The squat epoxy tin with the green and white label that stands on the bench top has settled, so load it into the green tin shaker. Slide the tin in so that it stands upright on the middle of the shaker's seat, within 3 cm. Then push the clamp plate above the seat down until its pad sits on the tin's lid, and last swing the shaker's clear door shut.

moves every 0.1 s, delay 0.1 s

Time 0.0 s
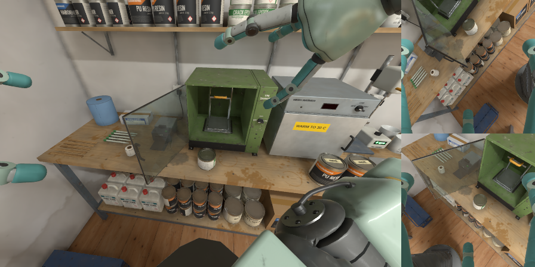C537 R527515320453556569588539528142t500418647i571541647m429541647e615514291 L441531280541565564582503443142t500582647i571459647m429459647e371542226

R500499498 L500499498
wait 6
R500499500
R499500502499499501500
R498501504498499501500e501503503
R498502507497498502500e501504502
R497503510497498502500e502505502
R496504512496498503500e502506504
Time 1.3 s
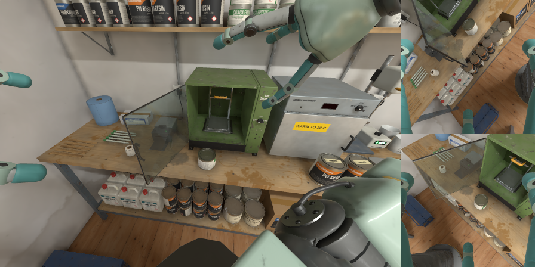C537 R526516321452556567587541528142t500418647i571541647m429541647e615515292 L441531280541565564582503443142t500582647i571459647m429459647e371542226

R495506515495497504500e502508506
R494508517494497505500e503510507
R494509520493496506500e503512508
R493511522493496506500e503513508
R492513525492496507500e503514509
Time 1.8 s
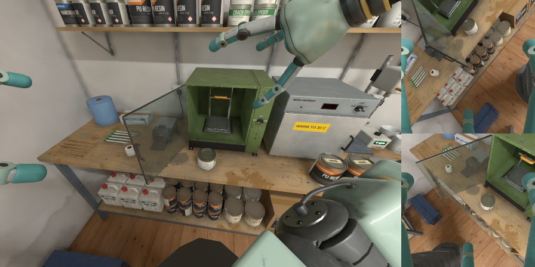C537 R524519328446558561583547528142t500418647i571541647m429541647e617519294 L441531280541565564582503443142t500582647i571459647m429459647e371542226

R492515527491496508500e503515510
R491517529491496510500e503517510
R491520531491496510500e503518511
R490523532491496511500e502519512
R490525534490497512500e502520512
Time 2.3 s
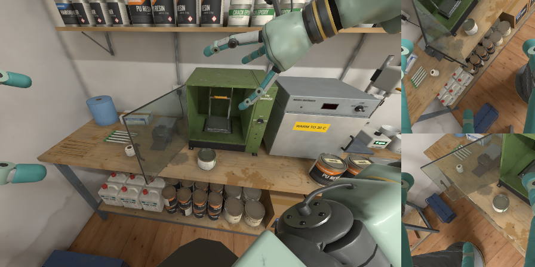C537 R520525339436558550576560526142t500418647i571541647m429541647e618525297 L441531280541565564582503443142t500582647i571459647m429459647e371542226

R490528534490498513500e501521513
R490531535490499513500e500522514
R490534536490499513500e500522514
R490538536490500514500e498521514
R491541536490501514500e498523514
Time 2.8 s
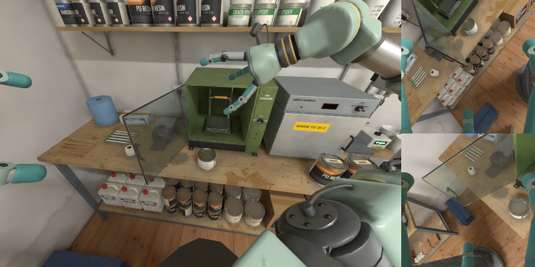C537 R516537353425553540563575519142t500418647i571541647m429541647e618534302 L441531280541565564582503443142t500582647i571459647m429459647e371542226

R491545535490502513500e497523515
R492548534490503513500e496525516
R492551532491504512500e495524516
R493554530491505511500e495523515
R494556528492506510500e494522515 L500499498
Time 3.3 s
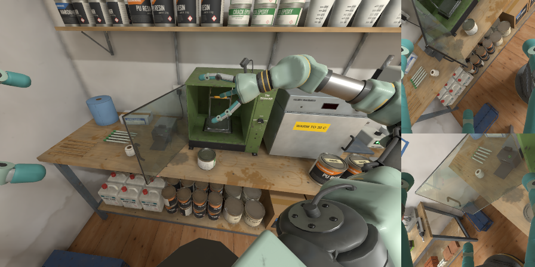C537 R512554367417543535548588506142t500418647i571541647m429541647e618543307 L441530280541565564582503443142t500582647i571459647m429459647e371542226

R496558525492507509500e494522514
R497559523493508508500e494523514
R499561519493508506500e493522514
R500561517494508505500e492521514
R502561513495508504500e492519513
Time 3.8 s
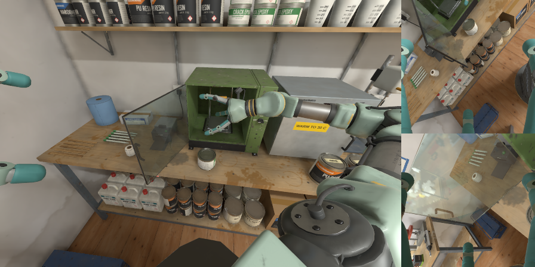C537 R510578378415536538536593492142t500418647i571541647m429541647e615551312 L441531280541565564582503443142t500582647i571459647m429459647e371542226

R503560510495508502500e492518513
R505559508496508501500e492516512
R506556505497507500500e491515510
R508553503497507500500e491514509
R509550501498506499500
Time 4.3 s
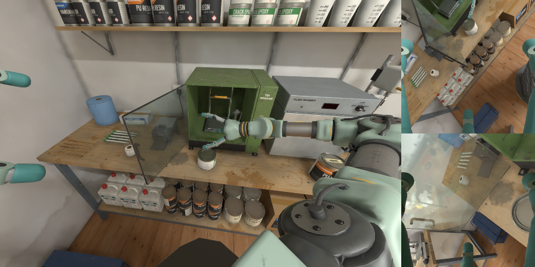C537 R511602383418536544531593482142t500418647i571541647m429541647e612558317 L441530280541565564582503443142t500582647i571459647m429459647e371542226

R510546499498506498500
R510541498499505497500
R510537498499505497500
R509533497499504497500
R508528496500504497500e495509506
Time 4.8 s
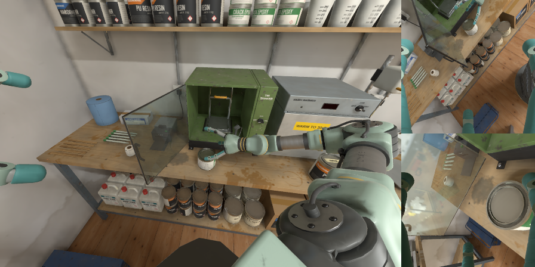C537 R514621384422539550532592477142t500418647i571541647m429541647e610562319 L441531280541565564582503443142t500582647i571459647m429459647e371542226

R508524496e495506506
R506518497500503498500e496504506
R505513497e496503505
R503509497e498502505
hold
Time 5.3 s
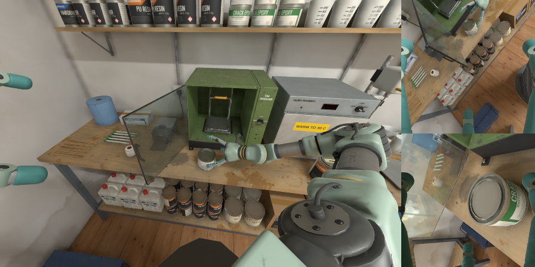C537 R517631383426541553533591475142t500418647i571541647m429541647e609565321 L441531280541565564582503443142t500582647i571459647m429459647e370542226

hold
R501499499500500499500
hold
hold
hold
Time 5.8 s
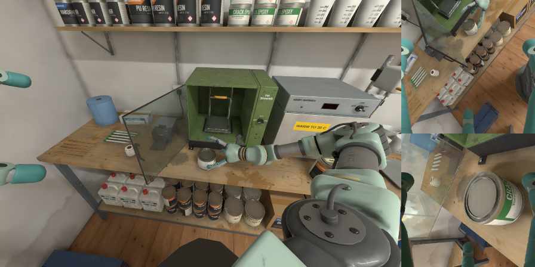C537 R518632383426542553534591475142t500418647i571541647m429541647e608565321 L441531280541565564582503443142t500582647i571459647m429459647e371542226

hold
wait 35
R495503501t500503500i497498500m503498500
R490508505t500512500i490494500m510494500
R482516511i490494500m510494500
R476523517t500510500i491495500m509495500
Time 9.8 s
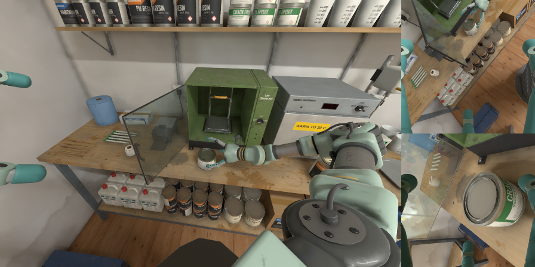C537 R516634385426542553534591475133t500425647i564537647m436537647e607565322 L441531280541565564582503443142t500582647i571459647m429459647e370542226

R473525519t500507499i491495499m509495499
R473523519501501500500t500506500i491495500m509495500
R477519515t500505500i491495500m510495500
R481515512t500506500i490494500m501500500
R484511510t500507500i499501500m501501500
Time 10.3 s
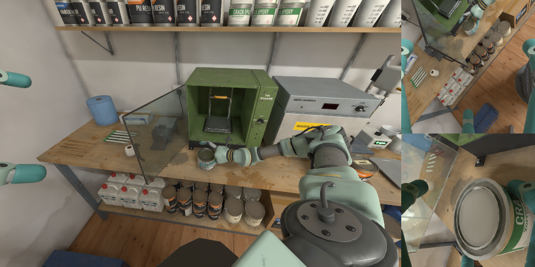C537 R507643392427542553534591475110t500436647i555530646m445530646e597573330 L441531280541565564582503443142t500582647i571459647m429459647e371542226

R486509508t500508500
R489506505t500508500
Rt500507500
Rt500506500
Rt500504500
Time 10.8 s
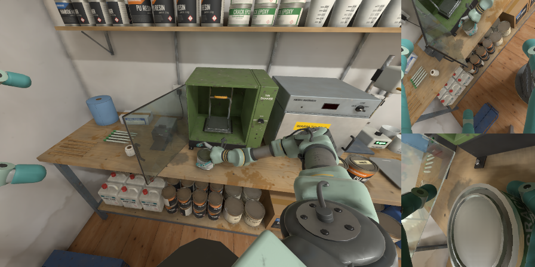C537 R502647395427542554534591475103t500448647i554531646m445532646e592577333 L441531280541565564582503443142t500582647i571459647m429459647e371542226

Rt500504500
Rt500503500
Rt500503500
hold
Rt500504500
Rt500510500
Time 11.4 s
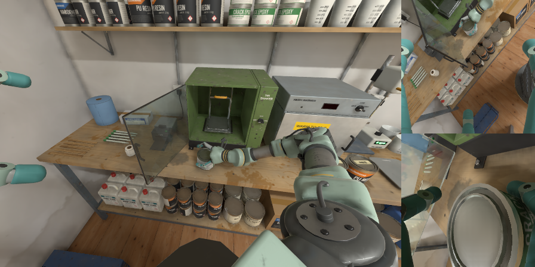C537 R502647395427542554534591475099t500453647i554531646m445532646e591577333 L441531280541565564582503443142t500582647i571459647m429459647e371542226

Rt500511500
Rt500511500
Rt500503499i492495500m509495500
Rt500512496i476486499m525486499
Rt500502500i494496500m506497500
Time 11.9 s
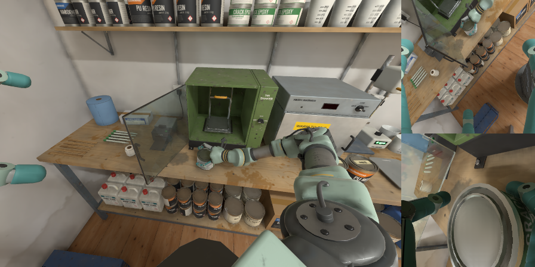C537 R502647395427542554534591475087t500465646i551530647m447530646e591577333 L441531280541565564582503443142t500582647i571459647m429459647e371542226

Rt500508498i489494500m512494500
Rt500515495i472486496m529486496
Rt500527487i456477488m545476488
Rt500524488i455477486m547476486
Rt500519490i457481486m547476485
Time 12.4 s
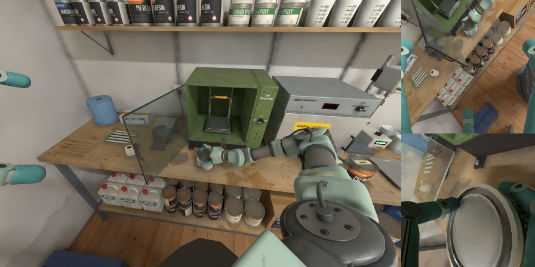C537 R502647395427542554534591475070t500480642i547522647m449526647e591577333 L441531280541565564582503443142t500582647i571459647m429459647e371542225

Rt500514493i457483486m544482487
Rt500511495i458483487m533493492
R502499497m533495492
R502499496
Rm535495491
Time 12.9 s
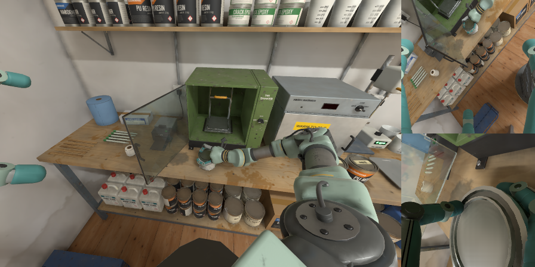C537 R502646395426541554533591476056t500485640i546521646m459515645e592577333 L441531280541565564582503443142t500582647i571459647m429459647e371542226

hold
Rt500510495i459482487m536496491
hold
hold
Rt500509496i459482487m536497490
hold
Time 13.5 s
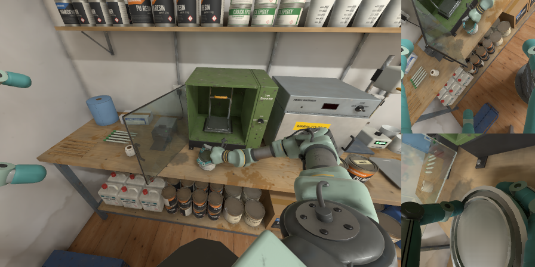C537 R503646394426541554533591476056t500485640i546520646m460515645e592577333 L441531280541565564582503443142t500582647i571459647m429459647e371542226

hold
R499495500
R499488501t501508497m536497490
R500476503500501500500
R502463506501502500500t501507497
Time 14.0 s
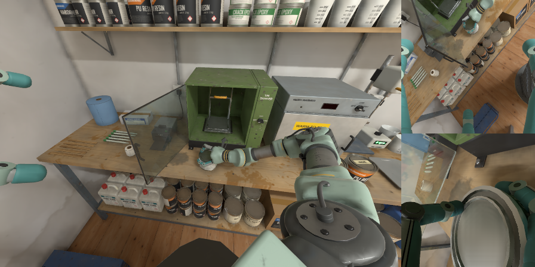C537 R503646394427542553534591475055t500486640i546519645m460517645e592576333 L441531280541565564582503443142t500582647i571459647m429459647e371542226

R507452513501505501500m537495490
R512448519501507500500t501506498i459485488
R516452527501510500500t501505498
R517460530501511500500t501505498i459486488
R515473528500510500500t501504498i459487488m536494490
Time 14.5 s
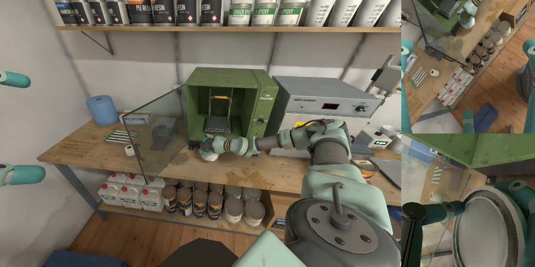C537 R506630400430541559531591474055t500486640i546518645m460519646e596567332 L441531280541565564582503443142t500582647i571459647m429459647e371542226

R512482522500508500500t501503499i460487489m535495491
R507490513500505500500t501503499i460488489
Rt501502499m534495491
Rt501502499i461489490
R500496499t501502499m534496491
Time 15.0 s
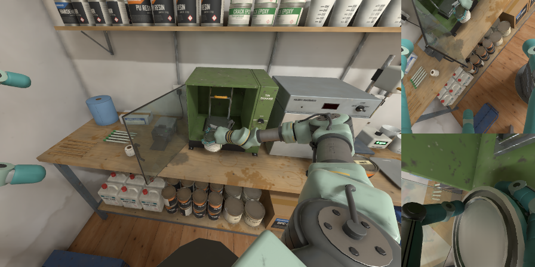C537 R510624409436540566528592471056t500486640i546518645m460519646e596564332 L441531280541565564582503443142t500582647i571459647m429459647e371542225

Rt501501499
Rt501501500
Rt501501500i460490490m534495491
Rt501502499i458488488m536494490
R499497499t501502499i459489488
Rt501502499m535495490
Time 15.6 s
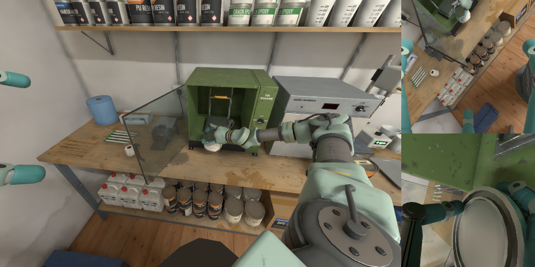C537 R510623409436540566528592471056t500486640i545518645m459519646e596564332 L441531280541565564582503443142t500582647i571459647m429459647e371542225

Rt501501500i459490489
Rt501501500
Rt501501500i459490488m536494490
Rt502501500
Rt502501500
Rt502501500
Rt502501500i459490488
Rt502500500i459491488
Rt502500500m535495490
Rt502500500
Rt502500500
R500497500499501499500t502500500i459491488m536494490
R502494505500503500500t502501500i458491488
R505491512501506500500t502501500m537494490
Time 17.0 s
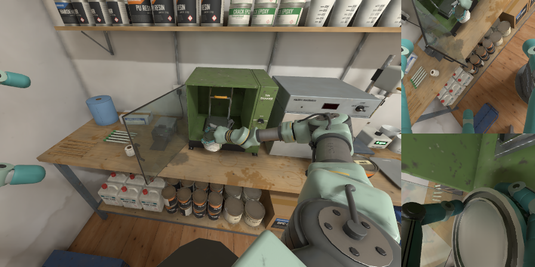C537 R510623409437540566528592471056t500485641i544519645m459519645e596564332 L441531280541565564582503443142t500582647i571459647m429459647e371542225

R510486524502510501500t502501500
R515482535503514502500t502500500
R519479546504518502500t502500500
R521479553504521502500t502500500e476495516
R521481558504523502500t502500500i459491488m536495490e467497521
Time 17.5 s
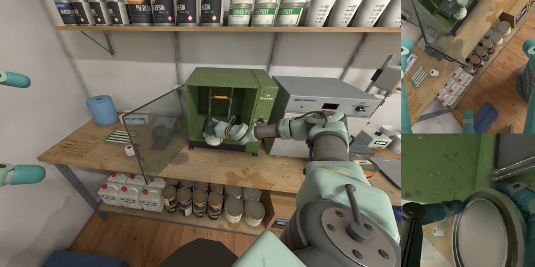C537 R514619420446537576521593470056t500485641i544519645m459519645e593563334 L441531280541565564582503443142t500582647i571459647m429459647e371542225

R521485561503525501500t502500500e460499523
R520492562502525501500t502500500e451500525
R519497563501523500500t502500500i458491488m537494490e443504526
R517500561500519500500t502500500e438508524
R514501557500515499500t502500500e435515521
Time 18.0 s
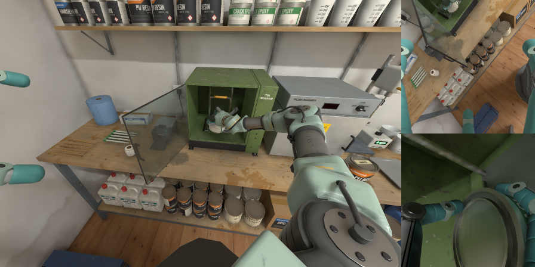C537 R523615446472532590510595469057t500485641i544519645m458520645e578562342 L441530280541565564582503443142t500582647i571459647m429459647e371542225

R510502547t502500500m538494490e440520515
R507504535500505500500t502500500e446526511
R505508521t502500500e458527506
R503510510t502500500i457491487e468526503
R502512502t502500500e476523501
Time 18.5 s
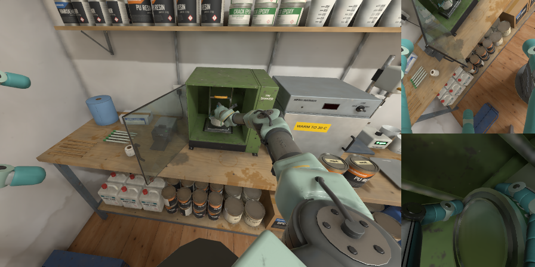C537 R528617465484532593505595469057t500485641i544519645m458520645e558570347 L441531279541565564582503443142t500582647i571459647m429459647e371542225

R501512498t502500500e481520500
Rt502500500e486514501
R501504497t501500500i468493493m528495494
R500502496i490498500m508499500
Rt500499500i501500500m500501500
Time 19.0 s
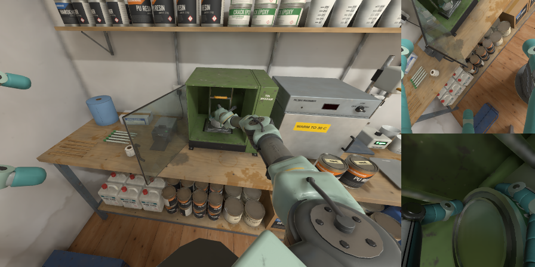C537 R528622467484532593505595469057t500484641i544519645m458518645e553576348 L441531279541565564582503443142t500582647i571459647m429459647e371542225

Rt500498500i502501500m499503500
Rt500496500i502501500m498504500
Rt500494501i501502501m497505501
Rt500474504i508509501m490511501
Rt500464504i517515500m481516500
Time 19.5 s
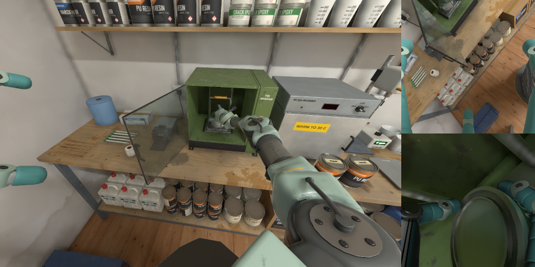C537 R528622467484532593505595468065t500480642i549521645m455520645e553577348 L441531280541565564582503443142t500582647i571459647m429459647e371542225

Rt500467503i518516499m484514500
Rt500480501i515515498m494506500
Ri502504500m503499500
Rt500496500i495498501m507496500
Rt500498500i491494501m507496500
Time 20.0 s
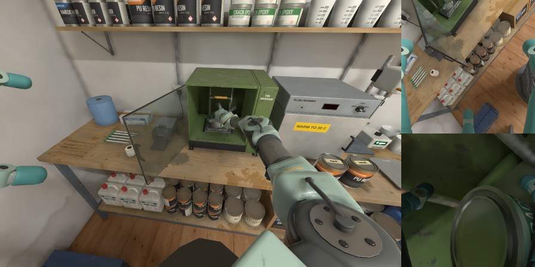C537 R528623467484532593505595468121t500442646i568540645m440534646e553577348 L441531280541565564582503443142t500582647i571459647m429459647e371542226

Ri493495501m506497500
hold
hold
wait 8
R500497496
R500496495
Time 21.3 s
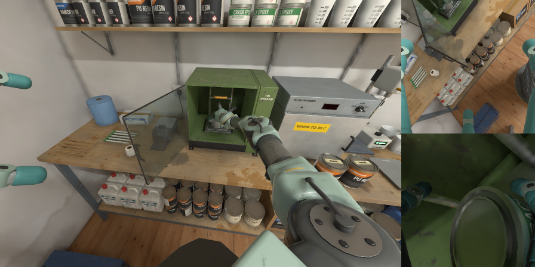C537 R528623467484532593505595468109t500440646i559534647m448530646e553577348 L441531280541565564582503443142t500582647i571459647m429459647e371542226

hold
Ri499499500
Ri497498500
Ri495497500
Ri494497500
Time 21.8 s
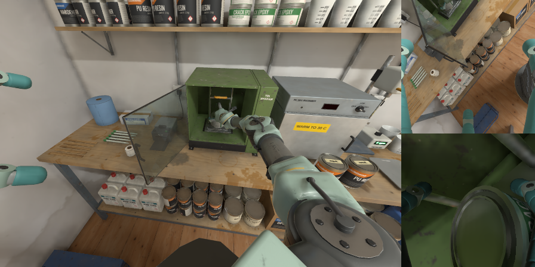C537 R528622467484532593505595468108t500440646i558533647m448530646e554576348 L441531280541565564582503443142t500582647i571459647m429459647e371542226

hold
hold
hold
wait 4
R500494495t500491500i507504500m493504500
R500491493t500495500i504502500m495502500
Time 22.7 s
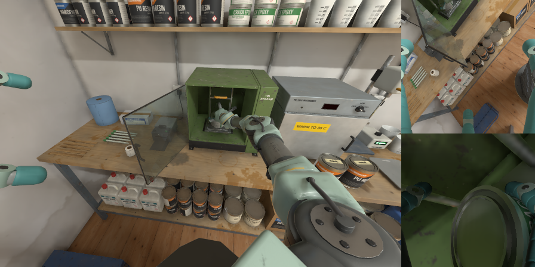C537 R528622467484532593505595468104t500440646i552530647m448530646e554576348 L441531280541565564582503443142t500582647i571459647m429459647e371542226

R501489491501500500500t500488500i511506500m489506500e509487501
R502490488t500483500i515508500m485509500
R504490480
R505490471
R506491457
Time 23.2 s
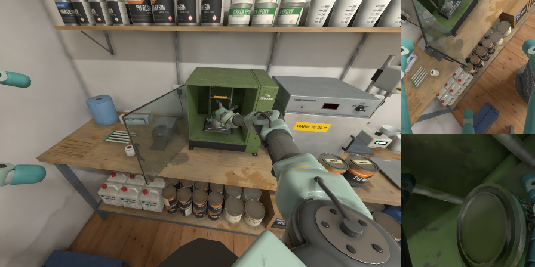C537 R529619463484532594505595469142t500419647i570540647m430541646e560570348 L441530280541565564582503443142t500582647i571459647m429459647e371542225

R506491445
R503490435501501500500
R499486430503501501500t500504500i497499500m503498500
R493482429504501501500t500508502i491495503m509495503
R489478432505501501500t500503500i498499500m503498500
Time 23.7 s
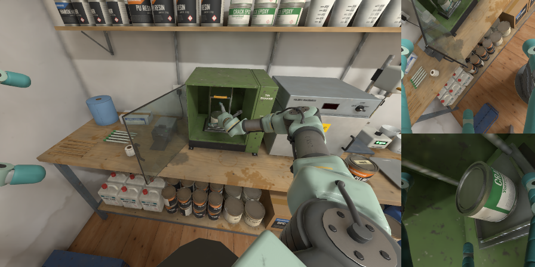C537 R530615441485530594505595470142t500420647i569540647m431540647e580563341 L441530280541565564582503443142t500582647i571459647m429459647e371542226

R488471441505501501500t500504499i497499499m503498499
R489465452505501501500t500506499i496498498m505497499
R492456467t500508500i495497500m503498500
R494450479t500510502i487492503m514492503
R498449493t500499500i499499500m502499500e508485495 Le500501500
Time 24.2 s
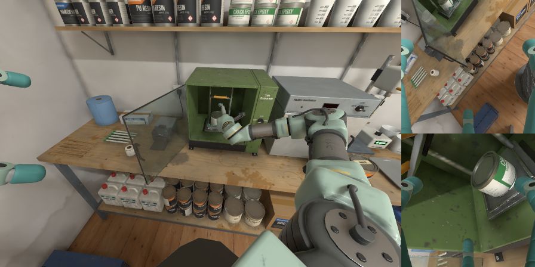C537 R527603421486525596503597476126t500429647i562536647m438536647e592561335 L441530280541565564582503443142t500582647i571459647m429459647e371542226

R500453503t500500499i499499499m502499499
R502464514t500499499i502501498
R502476521t500502500i498499500m502499500
R503488523t500517502i479488501m522487501
R502495520t500501500i500500499m499500500
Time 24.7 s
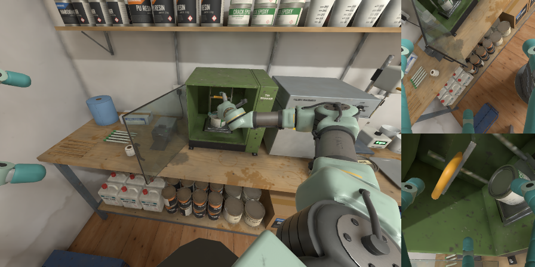C537 R527588424486524596503597476118t500432647i558533647m443533647e595556333 L441530280541565564582503443142t500582647i571459647m429459647e371542226

R502498513i504502499
hold
hold
hold
hold
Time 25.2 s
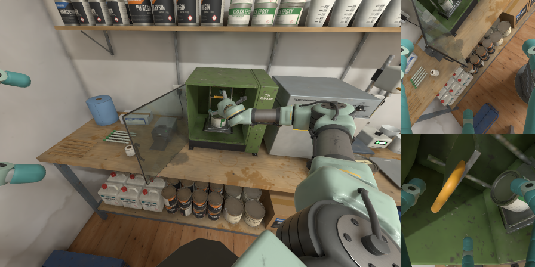C537 R528588429486524596503597476119t500432647i558533647m442533647e593556334 L441530280541565564582503443142t500582647i571459647m429459647e371542226

hold
hold
hold
R500499499
R500499500
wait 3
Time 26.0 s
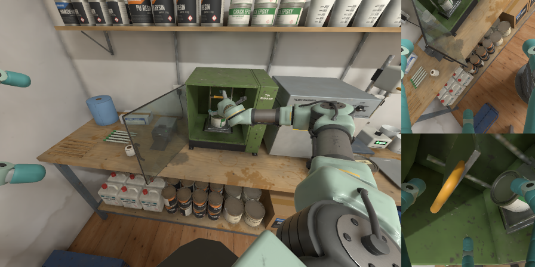C537 R528588429486524596503597476119t500432647i559534647m441534647e593556335 L441530280541565564582503443142t500582647i571459647m429459647e371542226

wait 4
R500503498
R500509498
R500517498
R500524498
R500532498
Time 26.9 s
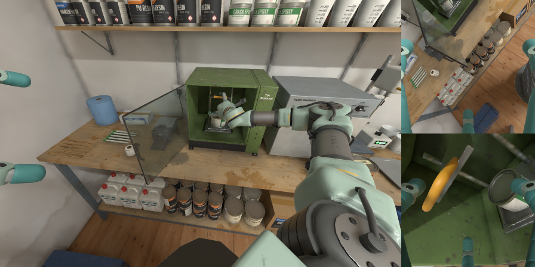C537 R528592430486524596503597476119t500432647i559534647m441534647e592557335 L441530280541565564582503443142t500582647i571459647m429459647e371542226

R500538498
R500546497t500507501
R500550498t500512503
R500551497t500515503e482515510
R500550497t500517503
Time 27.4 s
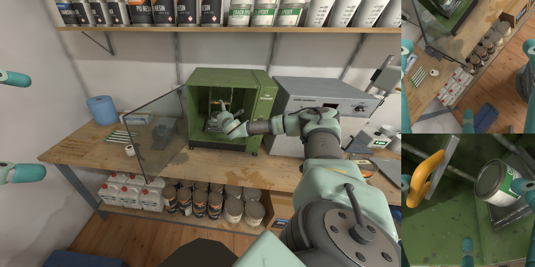C537 R528606430486523596503597477126t500422644i559534647m441534647e589561338 L441530280541565564582503443142t500582647i571459647m429459647e371542226

R500546497499500499500t500519503
R501541497t500519503
R501533497t500519503
R500526496t500518503
R500520496t500517502
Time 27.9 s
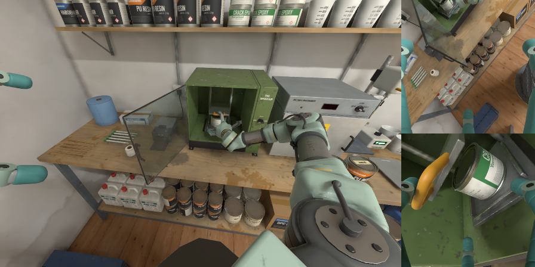C537 R528622430487523596503597477121t500430646i559534647m441534647e584567340 L441531280541565564582503443142t500582647i571459647m429459647e371542226

R500517496
R500515497
R500514497
hold
R500508496
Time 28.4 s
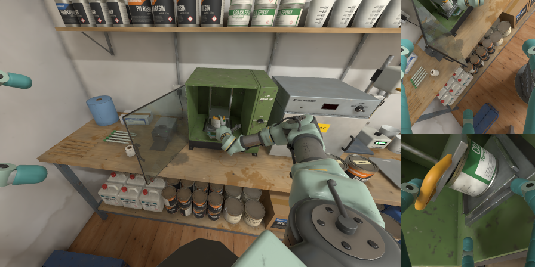C537 R528626430487523596503597477119t500433647i559534647m441534647e582570341 L441531280541565564582503443142t500582647i571459647m429459647e371542226

hold
Rt500514501
hold
hold
hold
hold
Rt500515501
hold
hold
hold
Rt500516501
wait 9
R501500494t500516502
R501494491
R502487484
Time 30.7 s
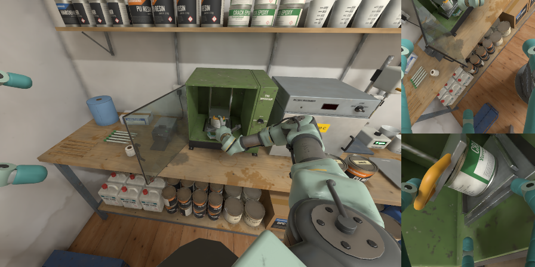C537 R528627430487523596503597477119t500432646i559534647m441534647e582570341 L441531280541565564582503443142t500582647i571459647m429459647e371542226

R503483475t500514501
R505481464t500511500
R505480456t500508500
R503477457499501500500t500496500
R498474462497501499500t500488499
